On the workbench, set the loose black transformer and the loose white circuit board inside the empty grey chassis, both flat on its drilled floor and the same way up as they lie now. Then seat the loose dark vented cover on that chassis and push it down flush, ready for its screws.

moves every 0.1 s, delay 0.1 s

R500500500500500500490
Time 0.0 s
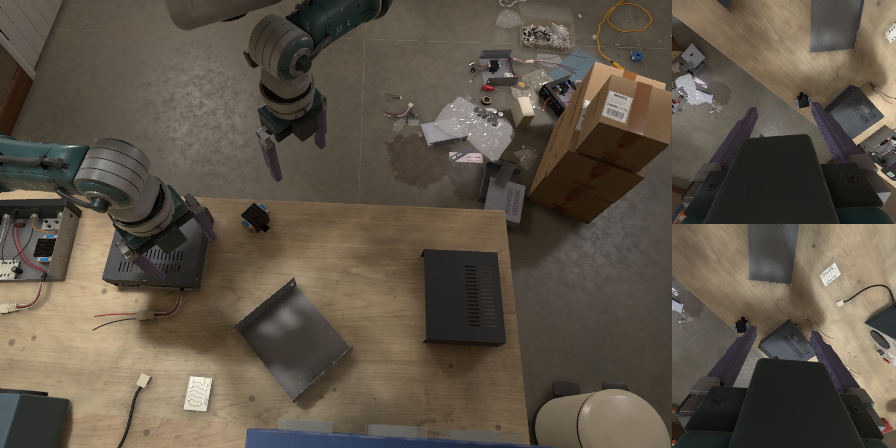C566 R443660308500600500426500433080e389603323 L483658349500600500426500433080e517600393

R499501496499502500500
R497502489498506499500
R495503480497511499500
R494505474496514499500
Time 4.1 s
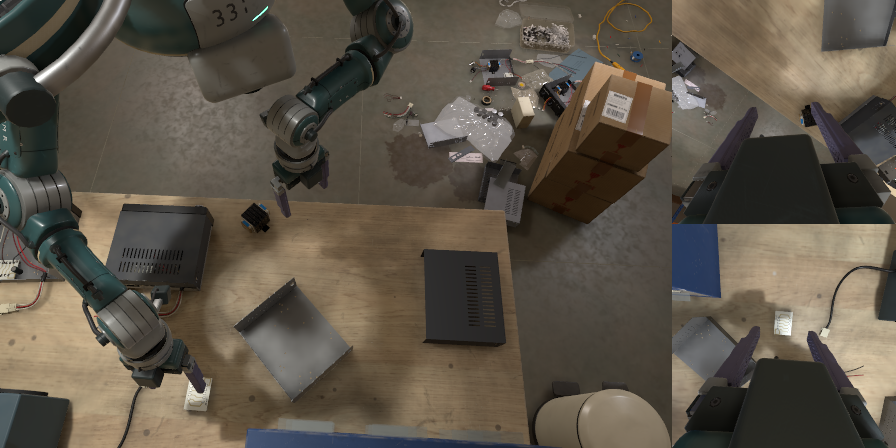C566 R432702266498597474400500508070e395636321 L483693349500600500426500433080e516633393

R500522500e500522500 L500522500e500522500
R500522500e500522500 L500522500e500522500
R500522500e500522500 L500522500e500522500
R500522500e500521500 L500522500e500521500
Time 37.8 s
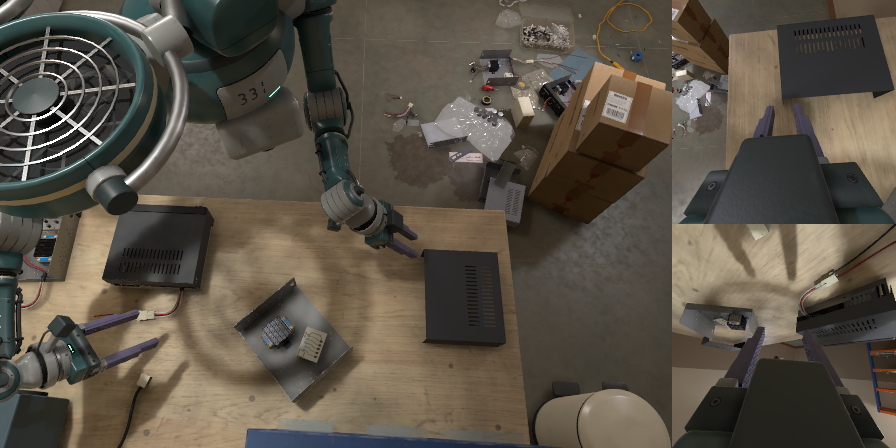C566 R412707291553571546434500575056e375654318 L538718335562579497495500400028e493679391

hold
hold
L506508500
L511517499
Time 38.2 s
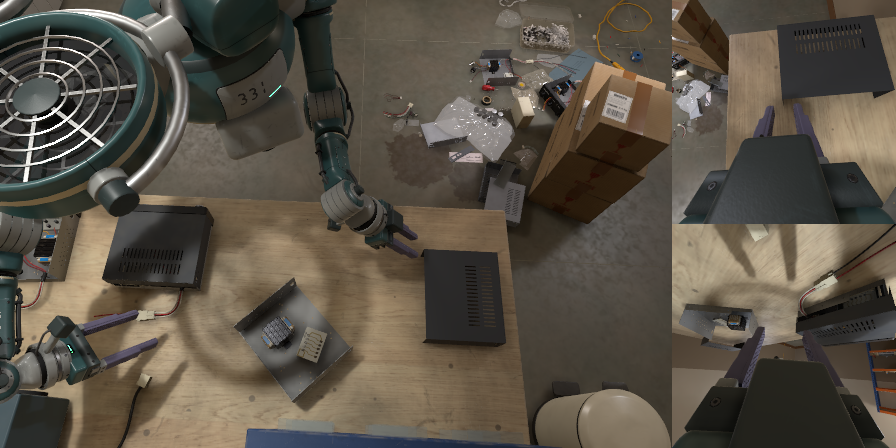C566 R412707291553571546434500575056e375654317 L538719335562579497495500400028e493679391

L514521500
L513519499
L512518499
L512518500
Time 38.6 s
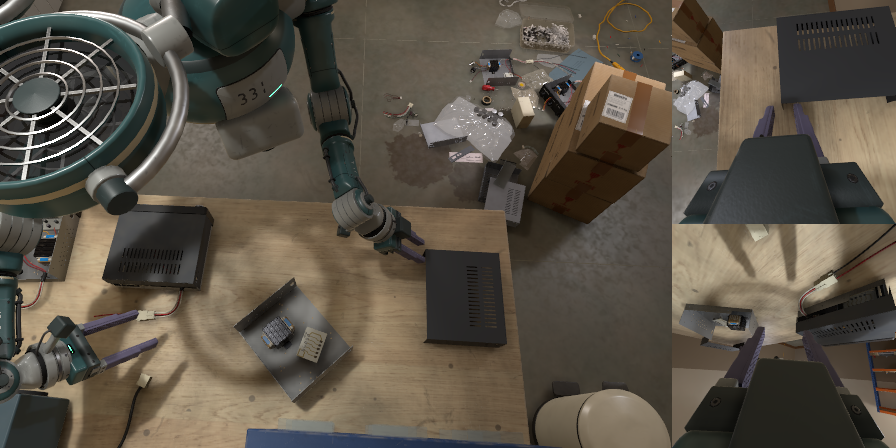C566 R412707291553571546434500575056e375654317 L543726335562578497495500400028e495678391

L511514500
L510512499
L506508499
L502503500
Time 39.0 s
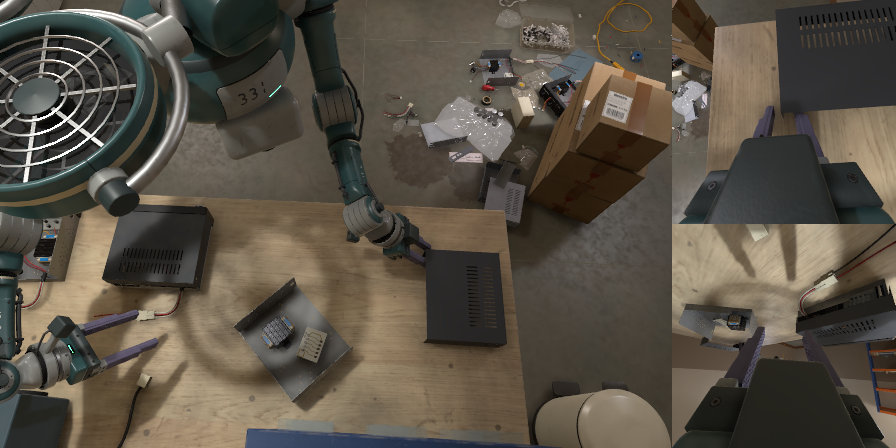C566 R412707291553571546434500575056e375654317 L548732335562579497496500400028e497677390

hold
L500500501500500500472
hold
hold
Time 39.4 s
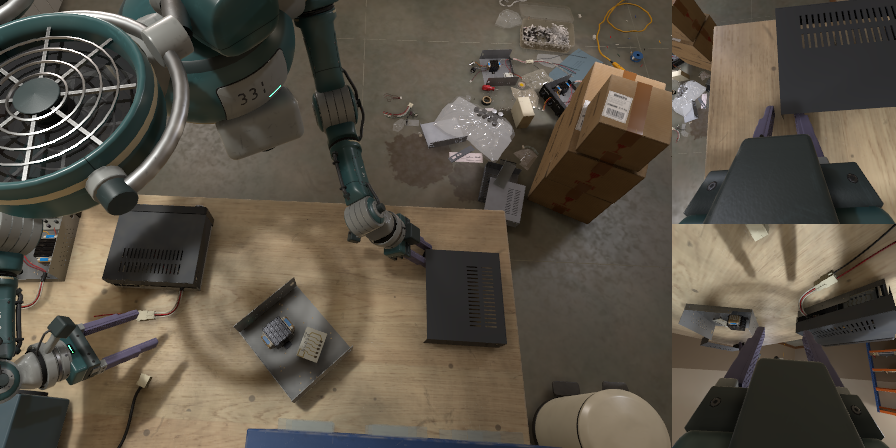C566 R412707291553571546434500575056e375654317 L548732335562579497495500400027e498677390

hold
hold
hold
hold
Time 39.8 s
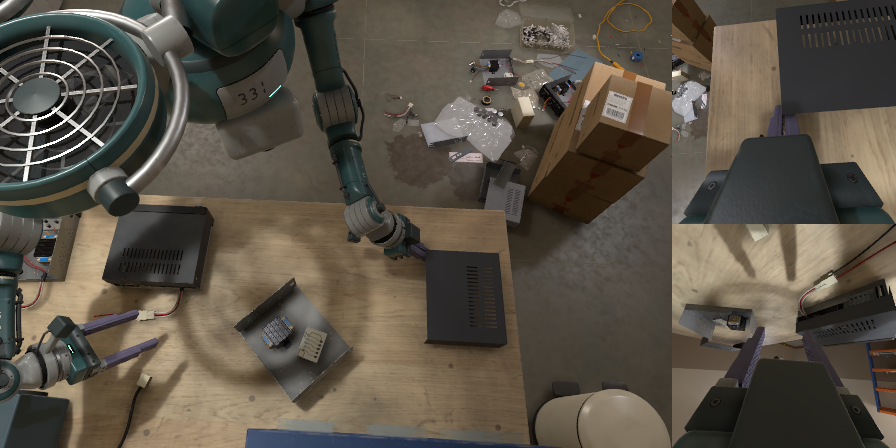C566 R412707291553571546434500575056e375654317 L548732335562579497495500400002e498677390

hold
L501489498
L503480496500501500500
L504481493499507500500e507503506
L504490494499513500500
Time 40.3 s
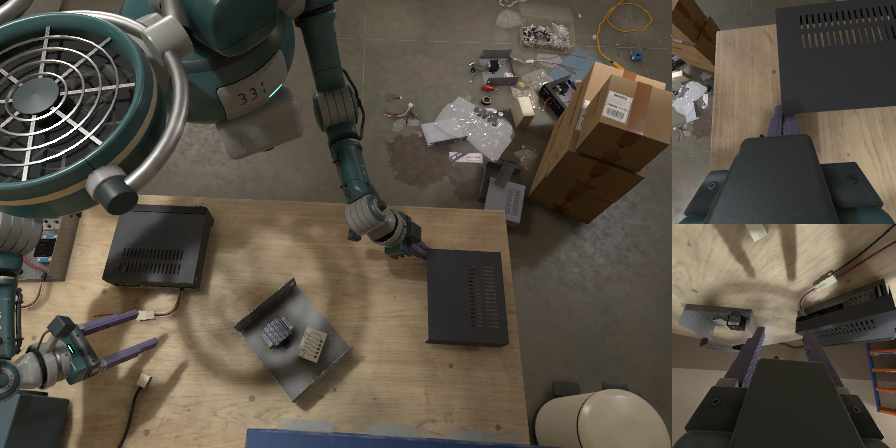C566 R412707291553571546434500575056e375654317 L548727334561579496494500400001e499677390

L503496494500517499500
L504497491499519499500
L505499490499520499500
L506499490499520499500
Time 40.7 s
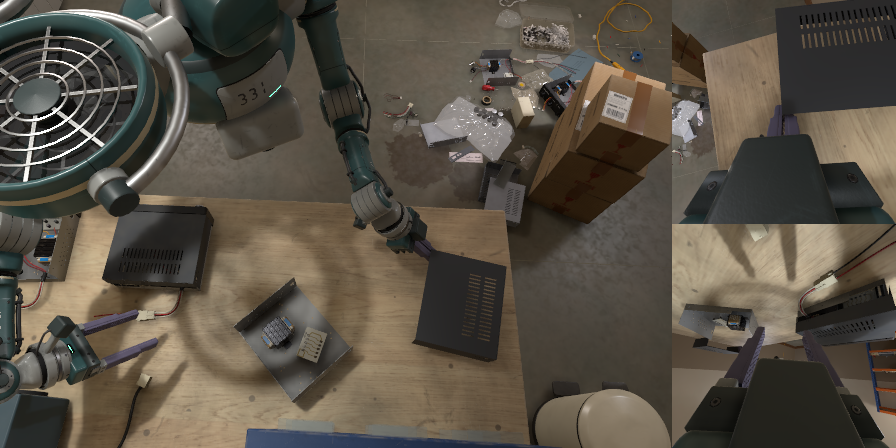C566 R412707291553571546434500575056e375654317 L550726331558579481469500405001e502680397

L506499490499519500500
L505499490499520500500
L506499490499520500500
L505500490499520499500
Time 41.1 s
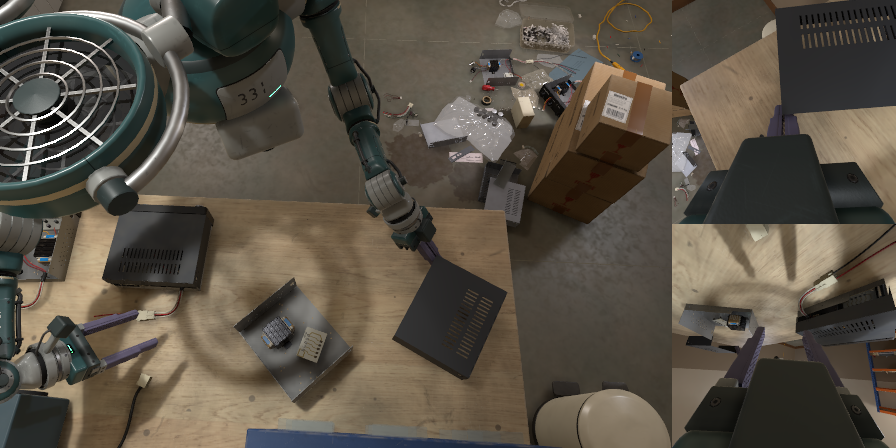C566 R412707291553571546434500575056e375654317 L552726327552579468447500415001e506681400

L505499490499519500500
L504499491499520500500
L504498491499520500500
L504499491499520500500
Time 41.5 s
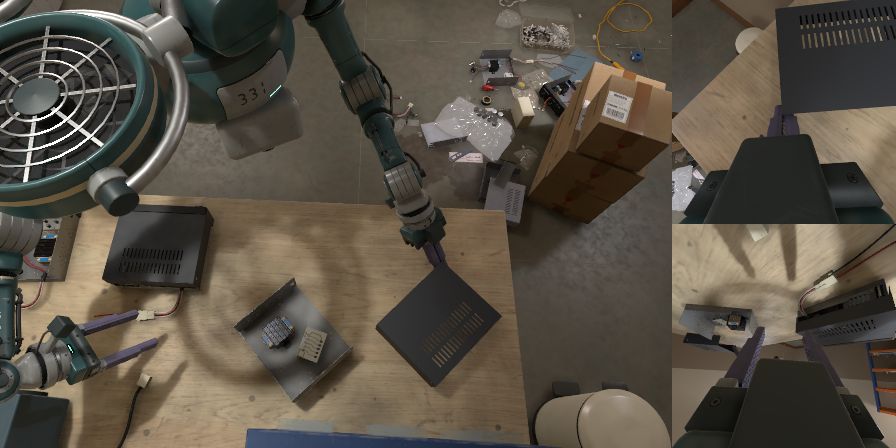C566 R412707291553571546434500575056e375654317 L554726323539579453422500437001e514679404

L504500491499519500500
L504499491499519500500
L504499492499519500500
L504499493499518500500
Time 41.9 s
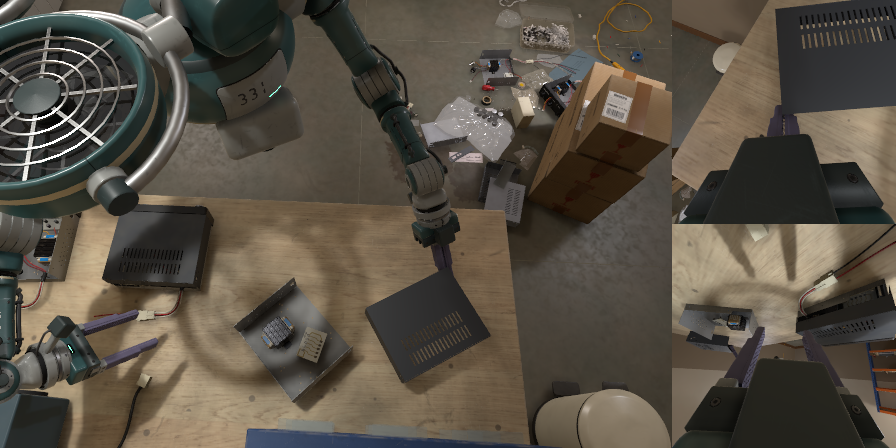C566 R412707291553571546434500575056e375654317 L555726320526579445409500458001e518676404

L503500494500514500500
L501499496500509500500
L500499497499505501500
hold
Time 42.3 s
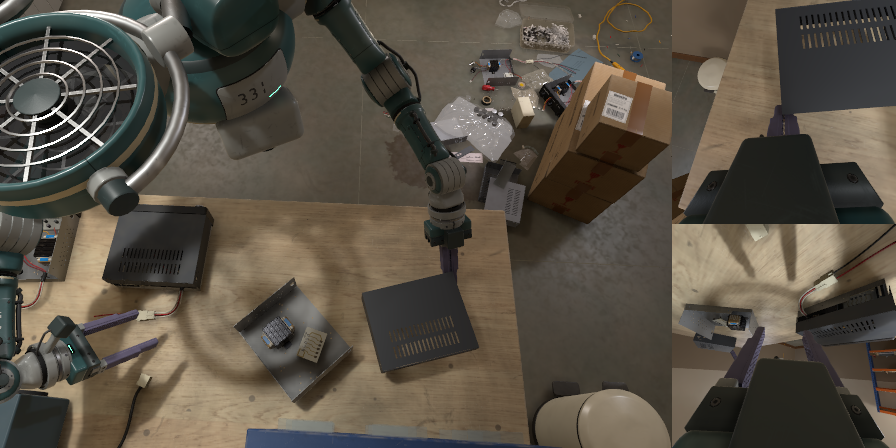C566 R412707291553571546434500575056e375654317 L556726317514579441403501477001e522671402

hold
hold
L500507500
L500514500
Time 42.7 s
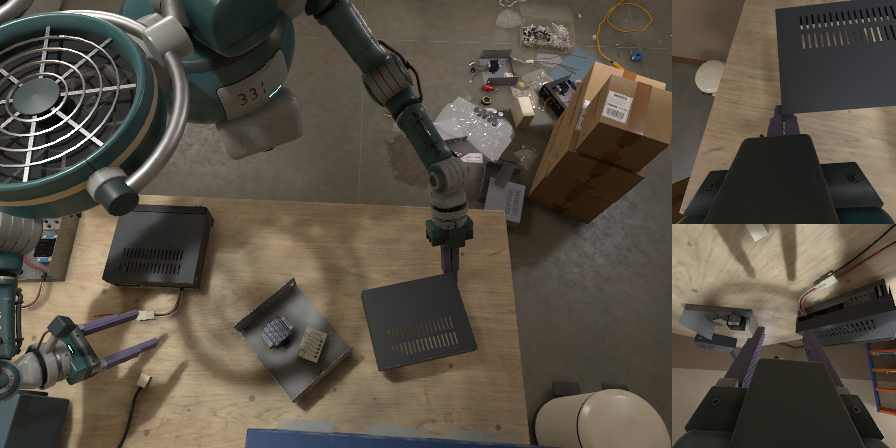C566 R412707291553571546434500575056e375654317 L556726317513579440402500479001e523671402

L500516500
L500513500500500500514
L500507500
hold
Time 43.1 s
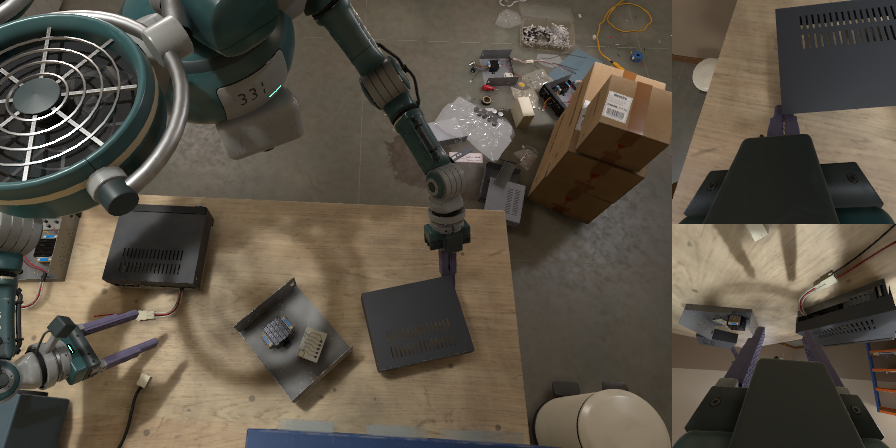C566 R412707291553571546434500575056e375654317 L556732317513579440402500479001e521671400

hold
hold
hold
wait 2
L499490507
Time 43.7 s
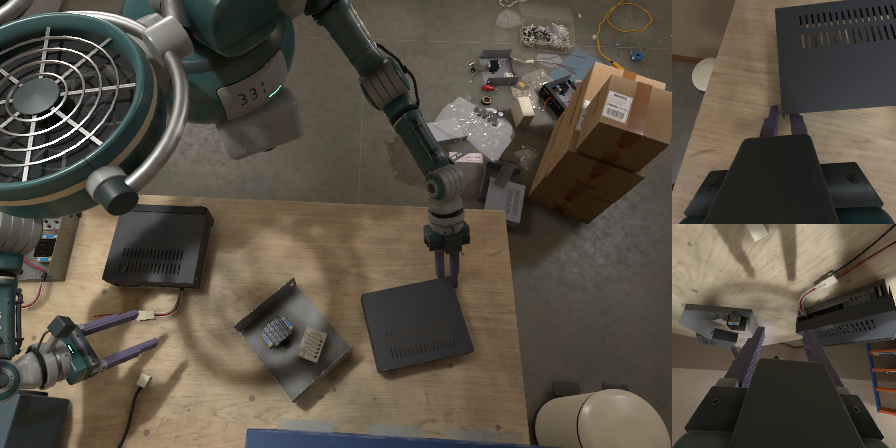C566 R412707291553571546434500575056e375654317 L556732317513579440402500479015e521671400

L497479513500500500540
L495472517500500499540
L494472514500500498540
L492476509500502492540
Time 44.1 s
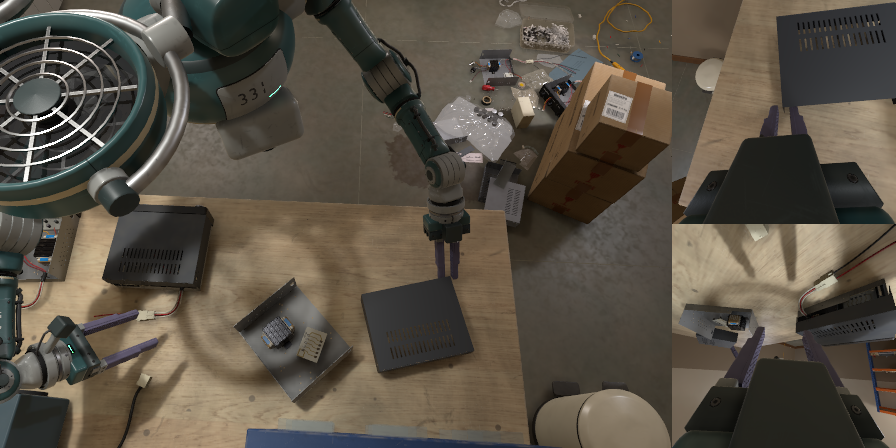C566 R412707291553571546434500575056e375654317 L555725321514579440402501479015e523673407

L492481503501504486540
L490484500502505483537
L489484498502505482500
L488486498502505481500
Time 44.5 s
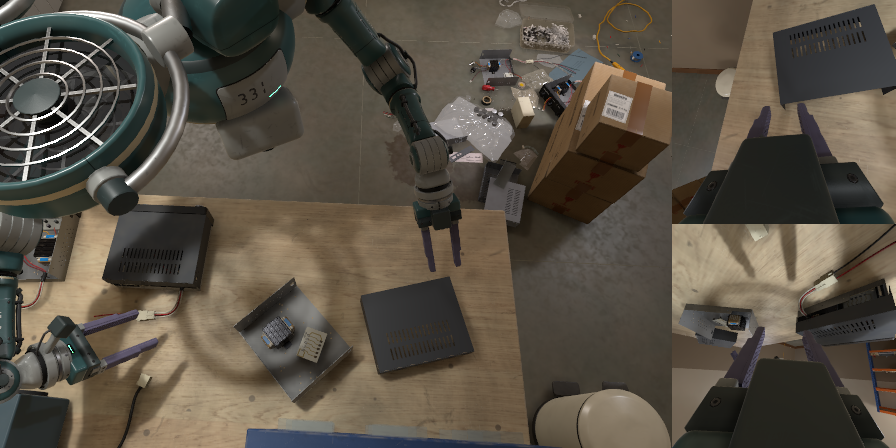C566 R412707291553571546434500575056e375654317 L552717324524577440403517483043e523675413

L488488497501506481500
L488489497501506481500
L488491497502505481500
L488492497502505481500
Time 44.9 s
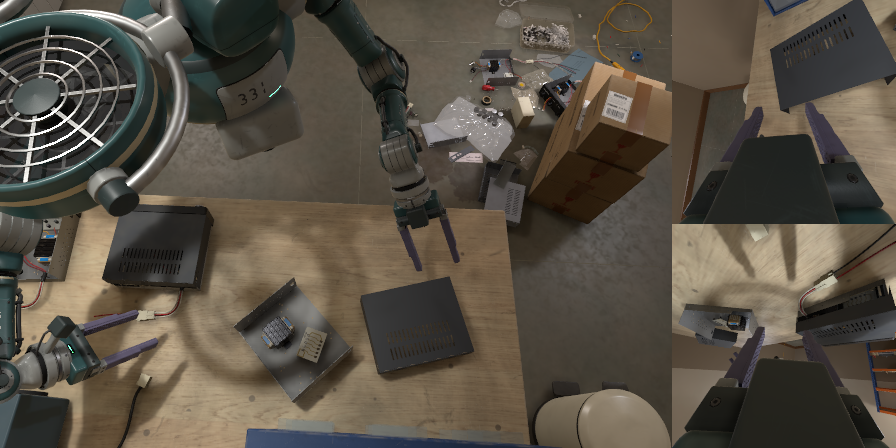C566 R412707291553571546434500575056e375654317 L547711323539569440410543491062e520678414

L489494497501505482500
L489495498501505481500e495504501
L488497498502505481500
L489497497502505481500
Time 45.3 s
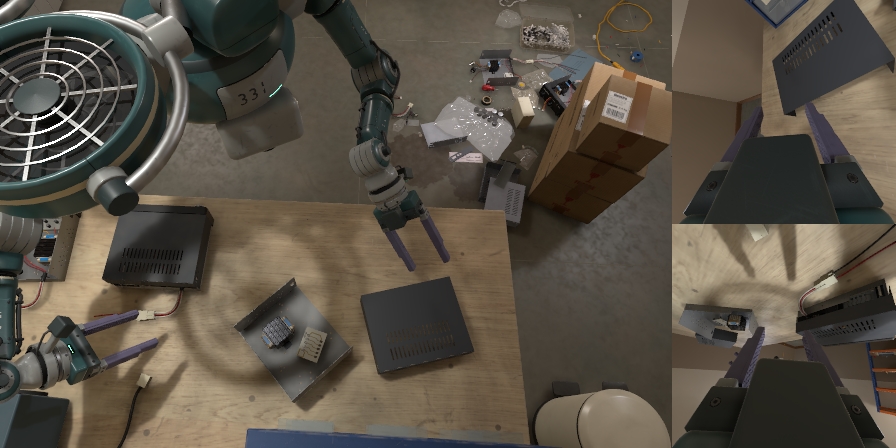C566 R412707291553571546434500575056e375654317 L542709322552559438424565498062e517680414

L489498497501505482500
L488500498501505481500
L488502498502505481500
L487503497502505481500
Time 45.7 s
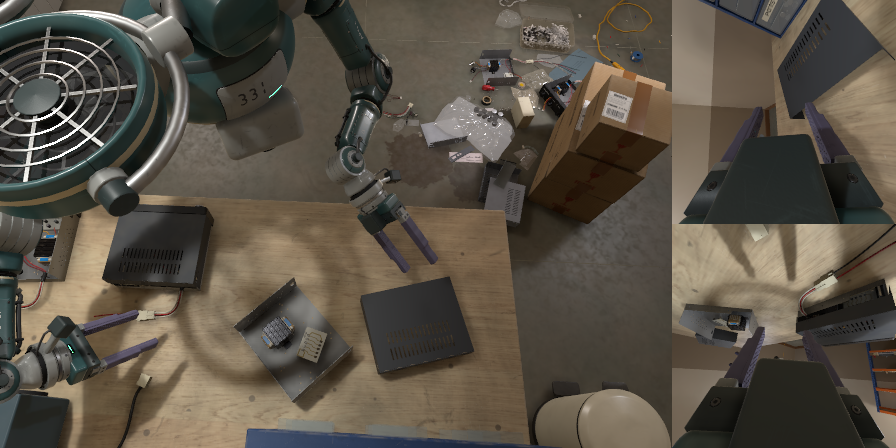C566 R412707291553571546434500575056e375654317 L538708321561545435444583504062e514682414

L486504497501505481500
L486507498501505481500
L486509497502505481500
L487510497502505482500
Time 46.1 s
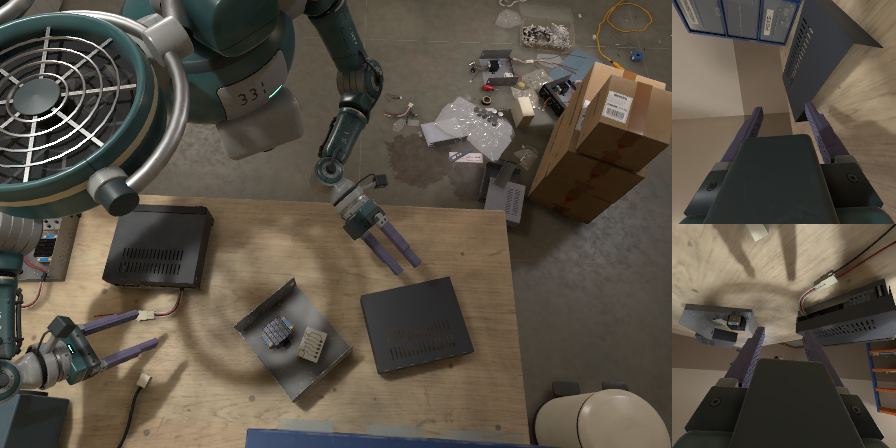C566 R412707291553571546434500575056e375654317 L532710320567527431472595510062e509684412

L487510497502505483500
L489508498501504487500
L492505499501503490500
hold
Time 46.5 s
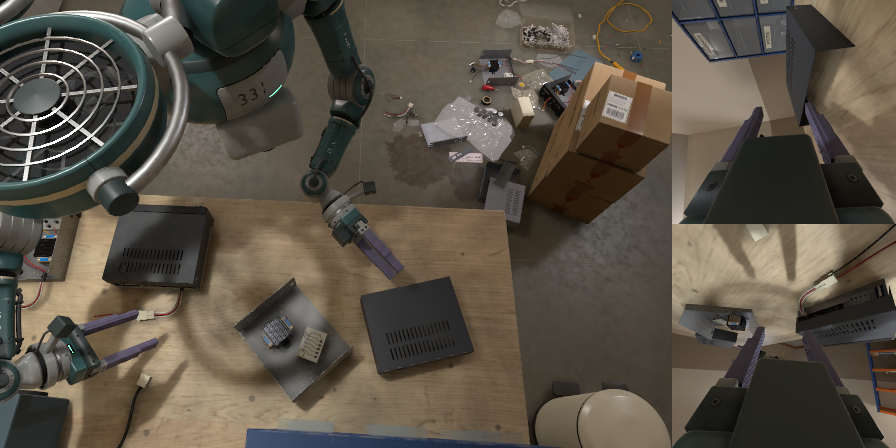C566 R412707291553571546434500575056e375654317 L527713318567515428492599513062e505685411

L499501500
hold
hold
hold
L504508495
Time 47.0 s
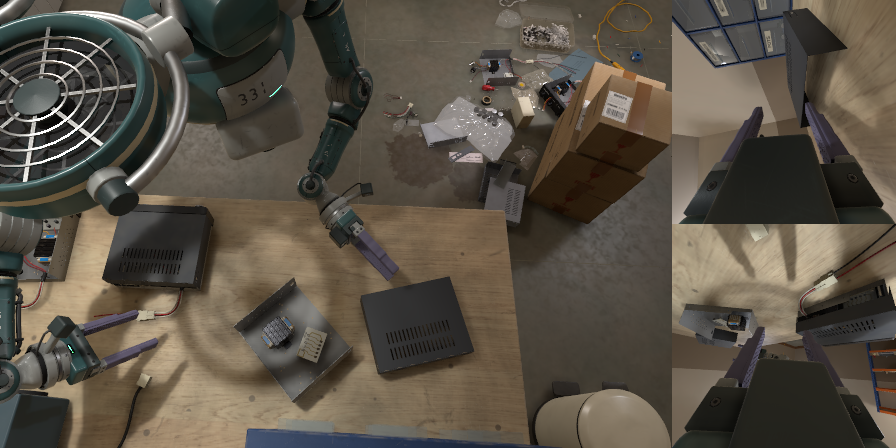C566 R412707291553571546434500575056e375654317 L526714318567512427497599514062e505685410

L508515490500499500500
L510514486
L511508486
L513504486
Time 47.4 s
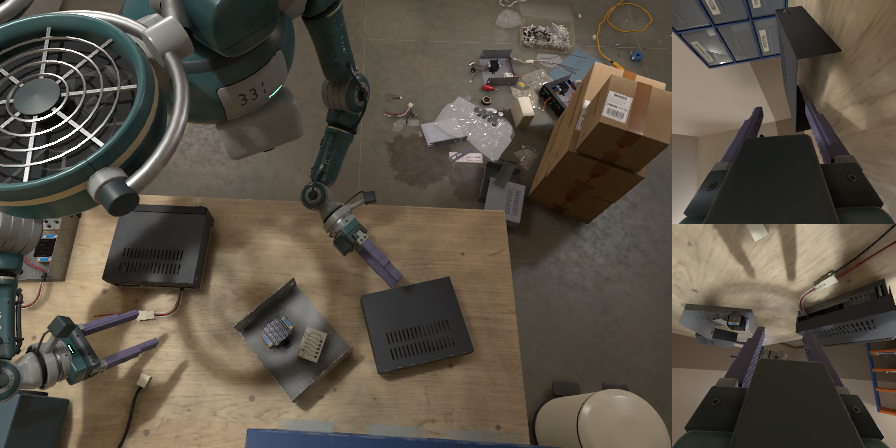C566 R412707291553571546434500575056e375654317 L529718315568512427497599513062e503684405

L513501486
L512500486
L510500488
L507500493
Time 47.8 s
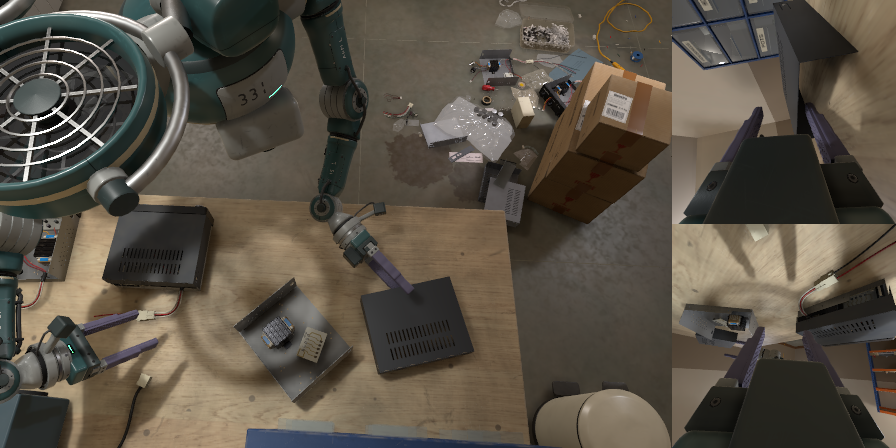C566 R412707291553571546434500575056e375654317 L534719309568512427497599513062e502682399

L503500497
hold
L500500500500500500460
L500500500500500500460
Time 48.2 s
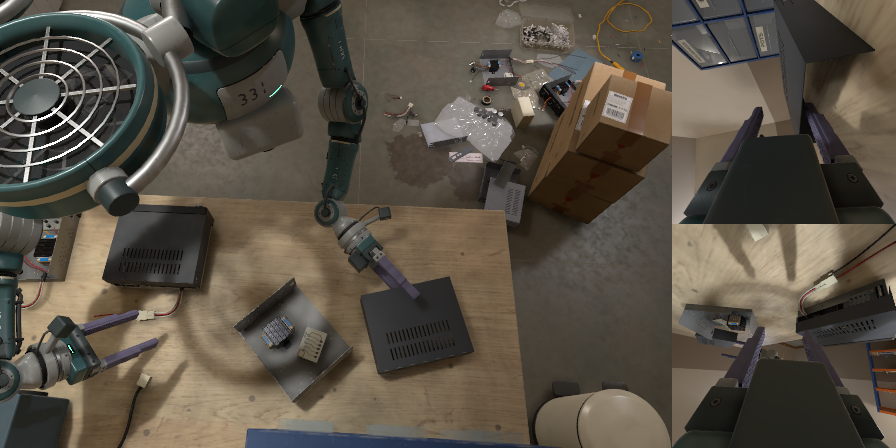C566 R412707291553571546434500575056e375654317 L536719307568512427497599513062e502680397

L500500500500500500460
hold
L500500500500500500460
L500500500500500500460
L500500500500500500460
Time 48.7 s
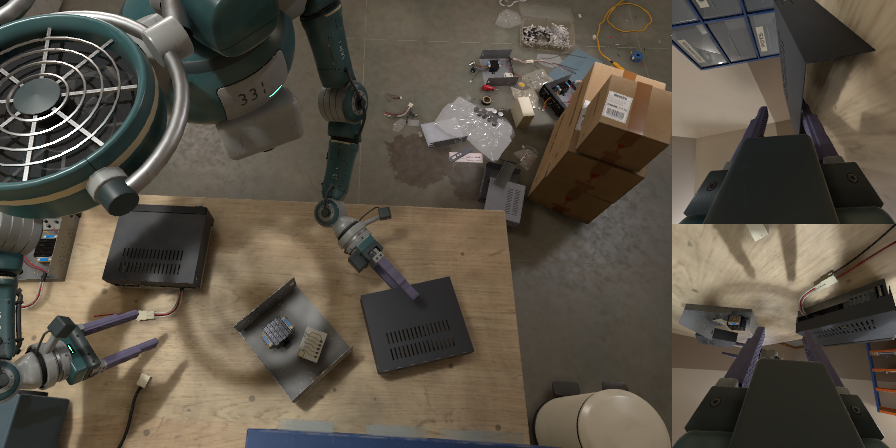C566 R412707291553571546434500575056e375654317 L536719307568512427497599513042e502680397

L499500500500500500466
hold
L500500500
hold
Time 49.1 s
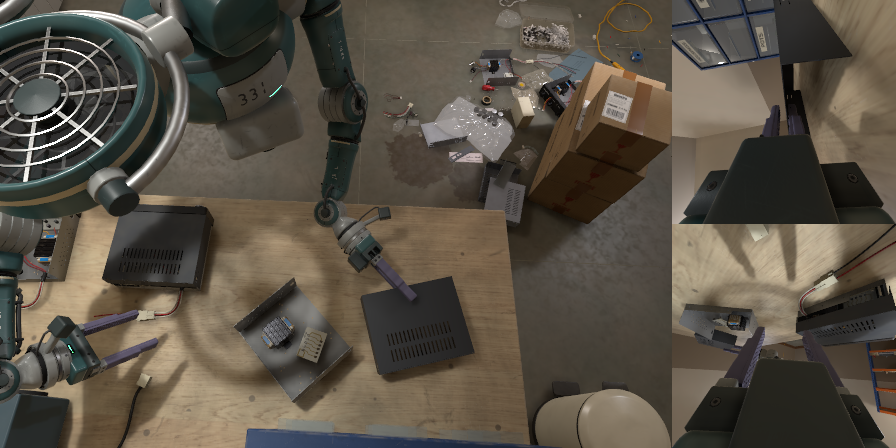C566 R412707291553571546434500575056e375654317 L535719307568512427497599514007e501680397

hold
hold
hold
L500487500
L499474500500501500500
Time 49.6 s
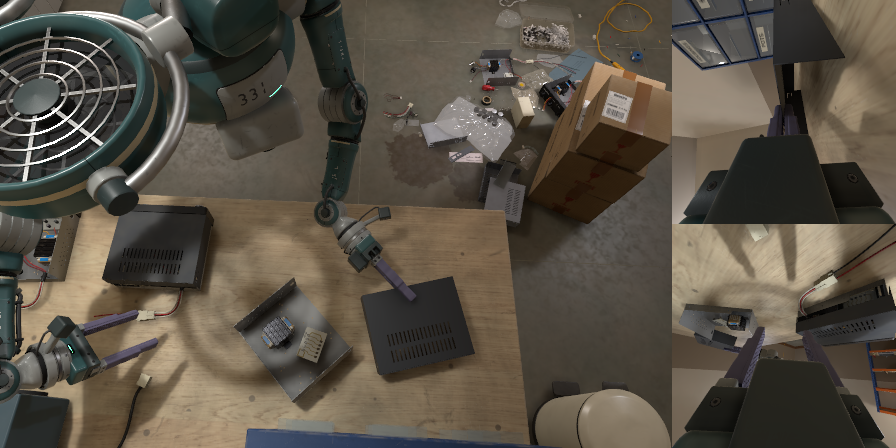C566 R412707291553571546434500575056e375654317 L535719307567512427497599513001e502681398

L493464498499504500500
L485463496498509499500e520499516
L477466494498514499500e521497515
L473472492497517499500e519495514
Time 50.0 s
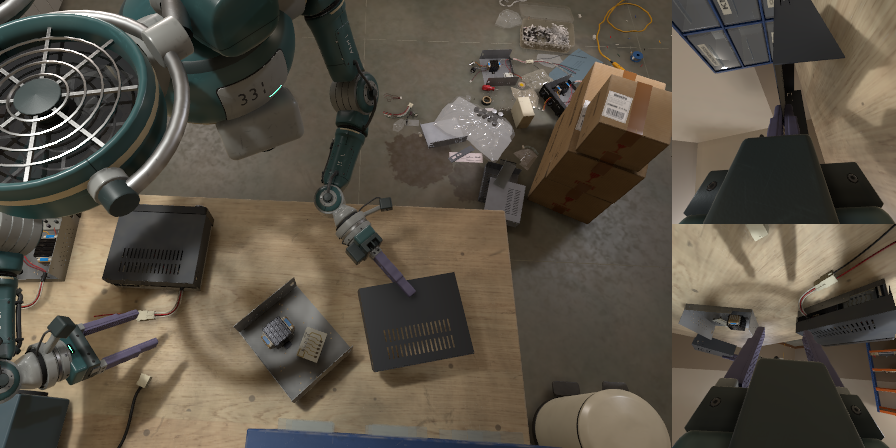C566 R412707291553571546434500575056e375654317 L532707307563513424497599514001e508681403

L470477492497519499500e516495511
L468481492497519499500e514495508
L468486492498519499500
L469489492498519500500
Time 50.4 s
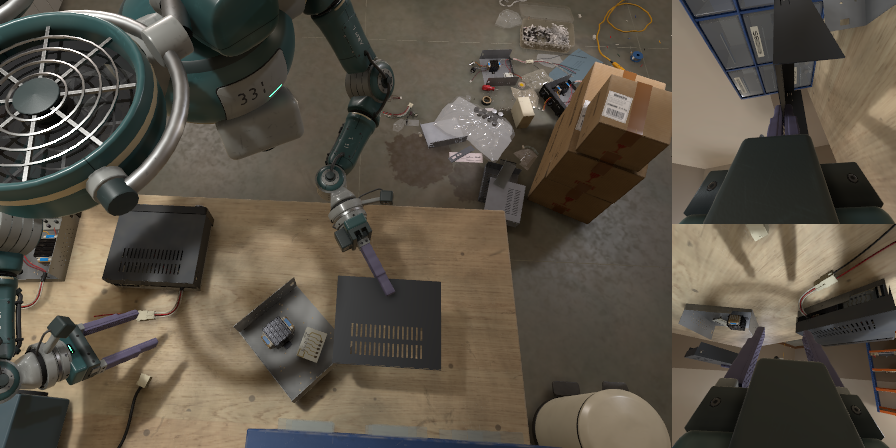C566 R412707291553571546434500575056e375654317 L521698304542510410501599512001e516679408

L470493493498519500500
L470496494497519500500
L470498495497519499500
L470501495498519499500
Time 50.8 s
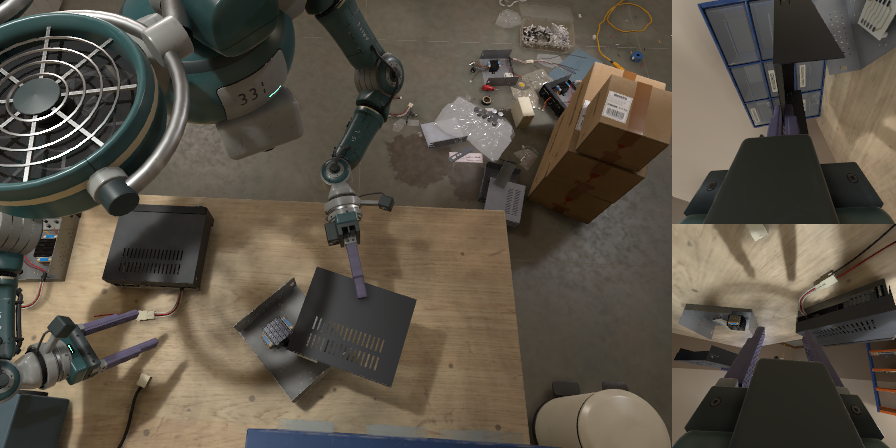C566 R412707291553571546434500575056e375654317 L508694301516508402504600509001e520677410

L469505495498519500500
L468508495498519500500e496501493
L468513496499518500500e500495486
L471514496499516500500
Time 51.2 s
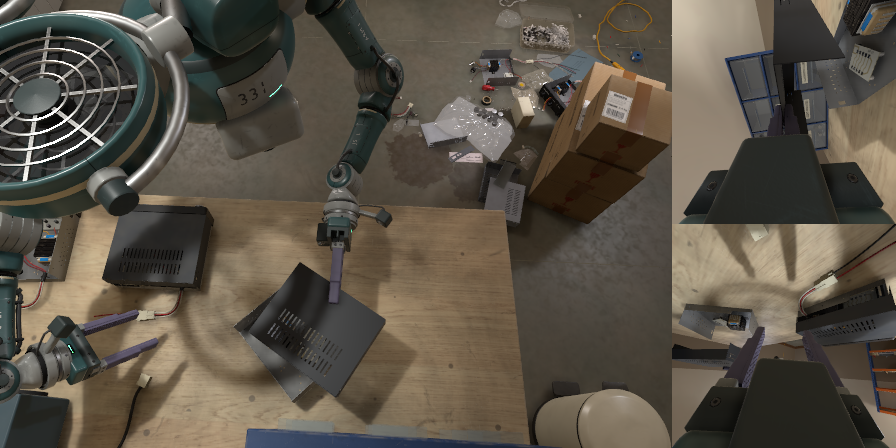C566 R412707291553571546434500575056e375654317 L495696299489505401507600504001e519677409

L477512497499513500500
L484508498499510500500
L492504499500506500500
hold
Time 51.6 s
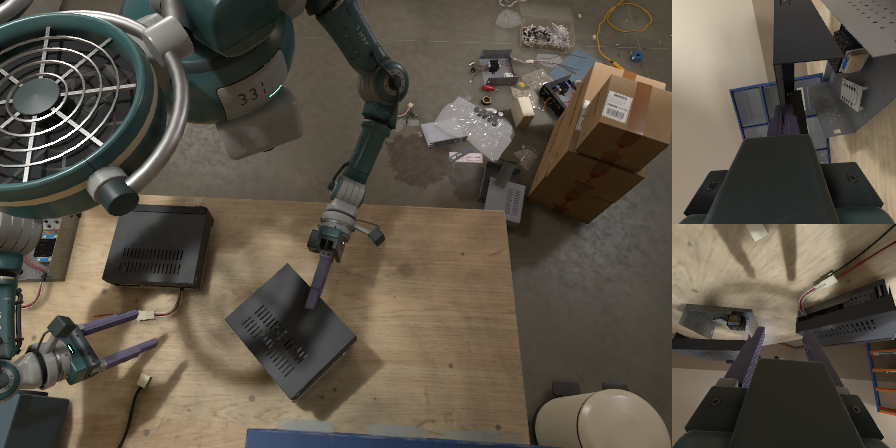C566 R412707291553571546434500575056e375654317 L485702298469504405509600501001e521671400

hold
L500499500499500501500
hold
hold
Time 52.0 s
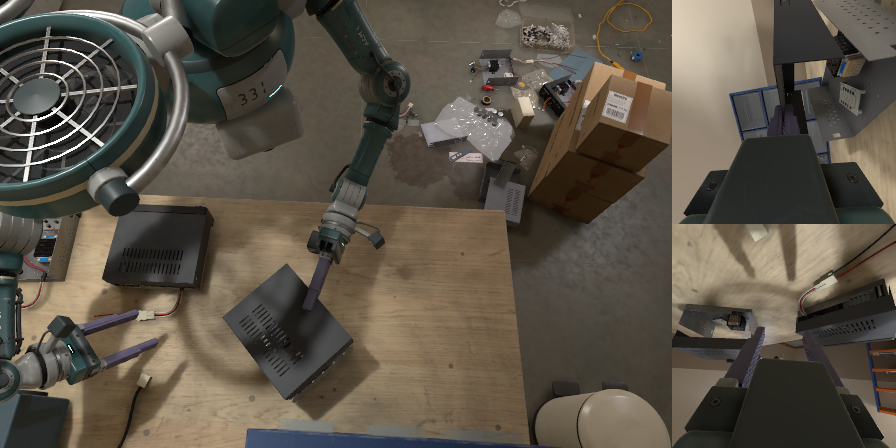C566 R412707291553571546434500575056e375654317 L485702298468504405508600502001e521671399

hold
L497499499
L495499498
L495502498
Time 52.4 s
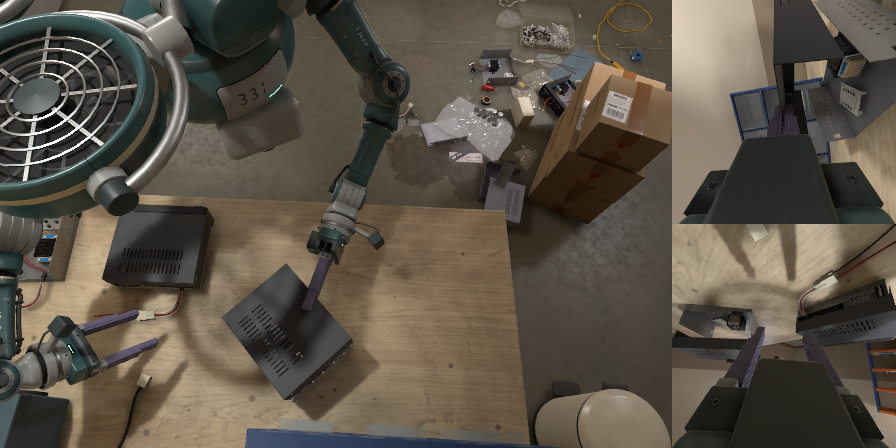C566 R412707291553571546434500575056e375654317 L484702297468504405508600501001e521671399

L498506499
L500509500
L500508500
L501505499
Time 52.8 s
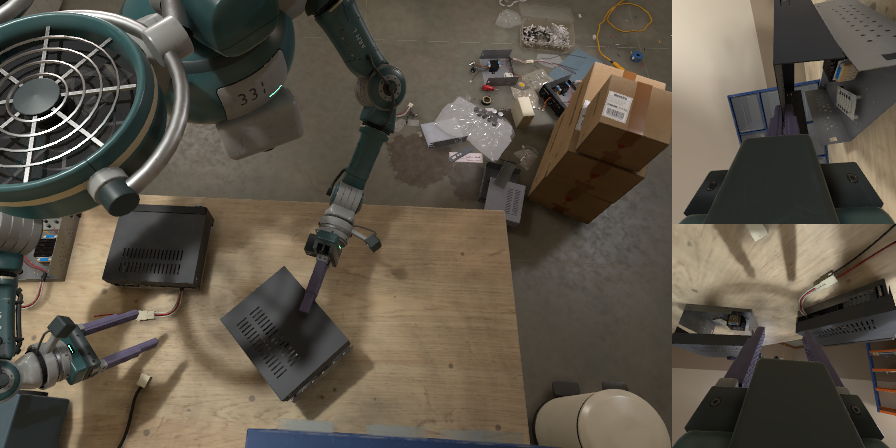C566 R412707291553571546434500575056e375654317 L484704297468504405508600501001e519672398

L502504497
L503506497500499501500
L501510498501499502500
L501513500503499503500
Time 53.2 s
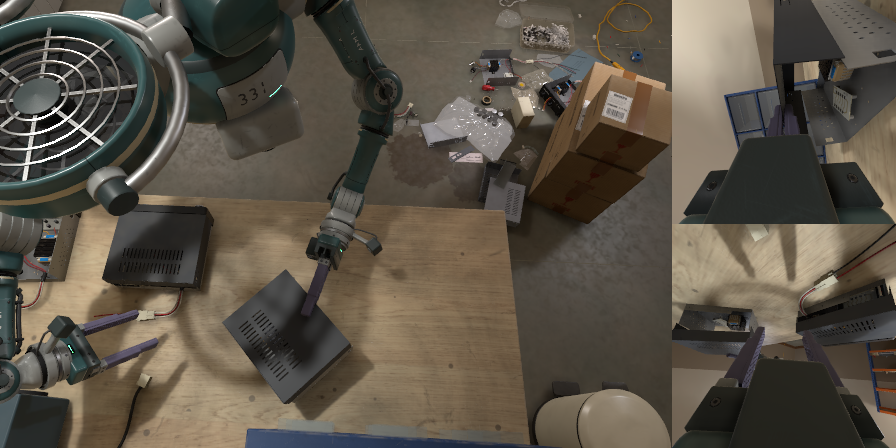C566 R412707291553571546434500575056e375654317 L484707296468502405507600500001e516672396

L501515500
L502518501
L504522502506500500500
L505526502506500502500
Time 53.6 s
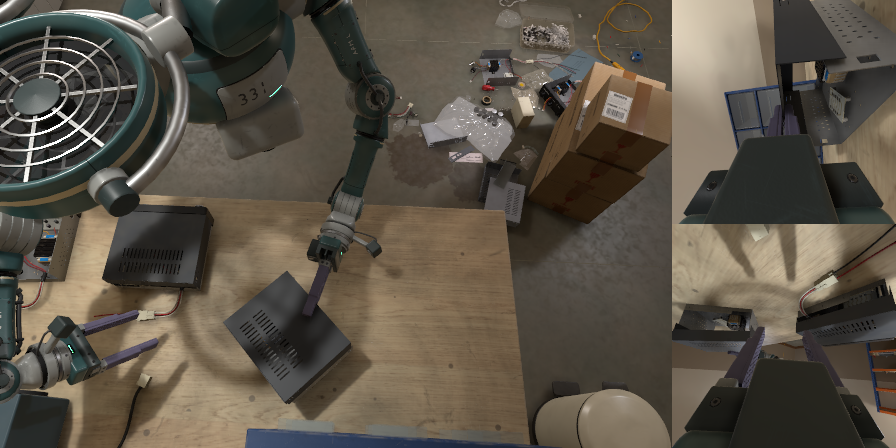C566 R412707291553571546434500575056e375654317 L484710297468498405504600497003e513673394

R500500501 L505529502506499503500
L501511501500500503500
hold
L500501500
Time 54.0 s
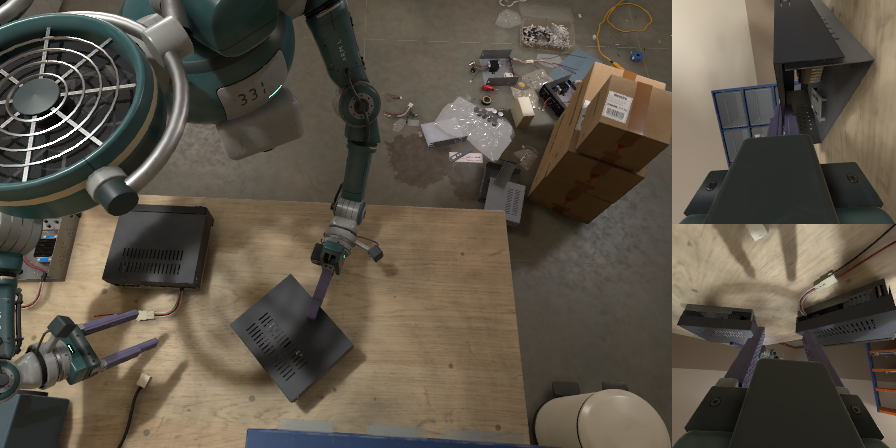C566 R412707291553571546434500575056e375654318 L486717297468502405502600501001e507675391

hold
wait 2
L500500500500500499521
hold
hold
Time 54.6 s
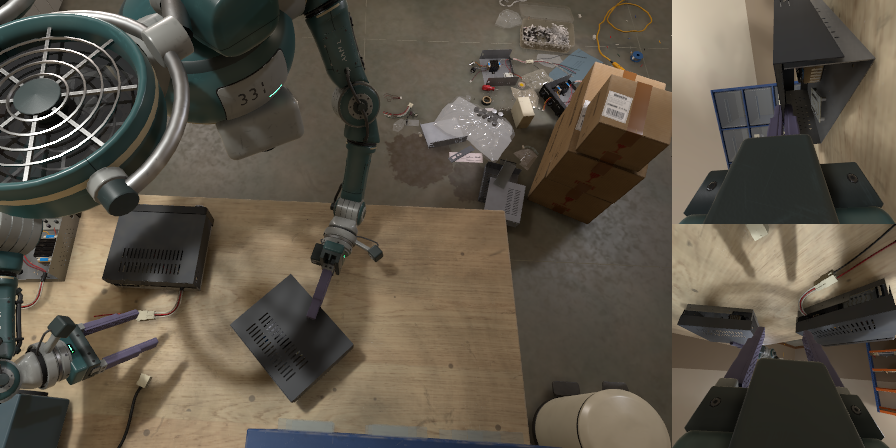C566 R412707291553571546434500575056e375654317 L486717297468502405502600501001e507675392

hold
hold
hold
L502500506
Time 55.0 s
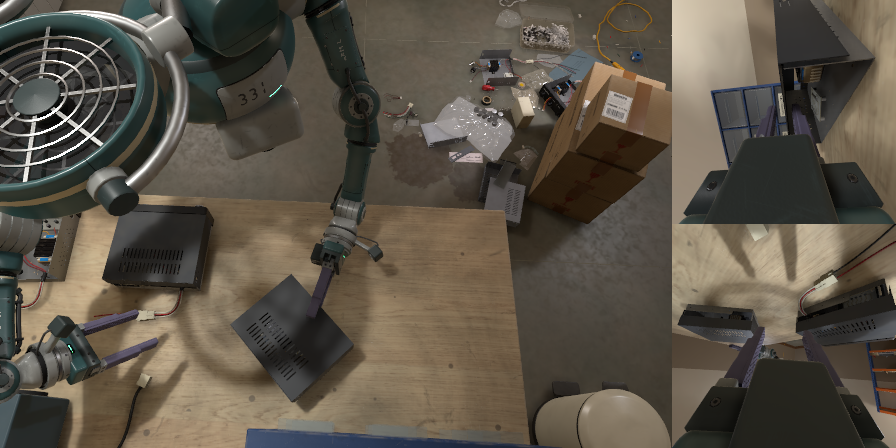C566 R412707291553571546434500575056e375654317 L486717297468502405502600502022e507675392

L505501516
L509500525
L510500529
L508494523
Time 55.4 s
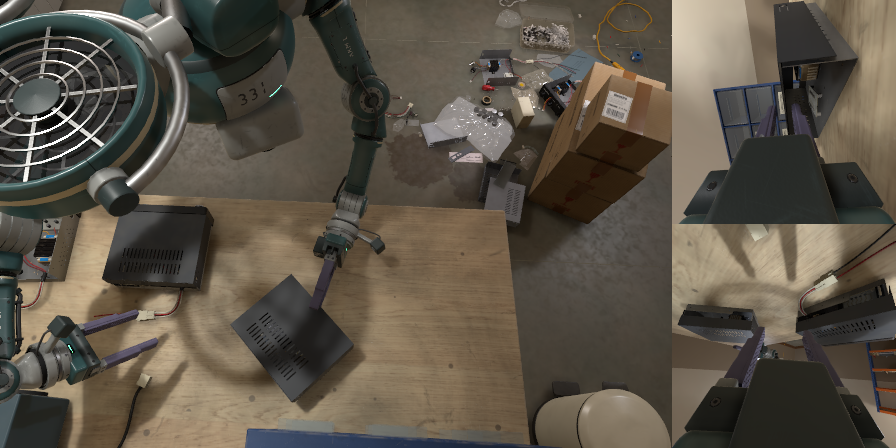C566 R412707291553571546434500575056e375654317 L487717303468502405502600502022e513675397

L504484514
L500479502501501500477
L496482493505503498500
L492489486510505496500
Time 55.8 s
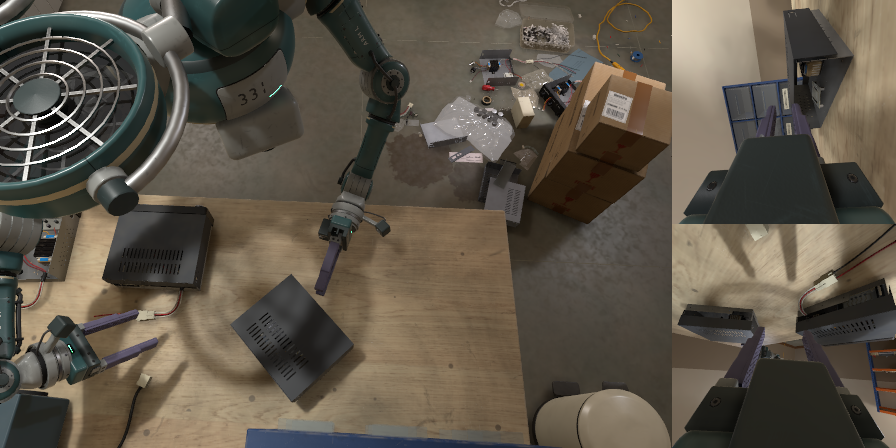C566 R412707291553571546434500575056e375654317 L489712309468504405502600503022e523672405

L488495482513506494500
L486500479515506493500
L486502478516507492500
L486502479517507492500
